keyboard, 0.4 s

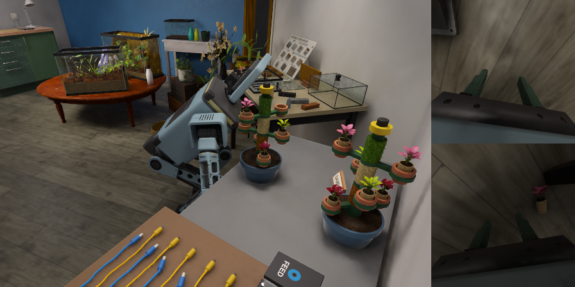R 221 1277 1063, 17 97 18, 79 -24 57, 52. L 30 1209 1743, 0 100 -1, 13 1 99, 64. Base. Camera 1373, -1 50 86, 100 2 0

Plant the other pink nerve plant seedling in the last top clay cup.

B 32 20 5.7
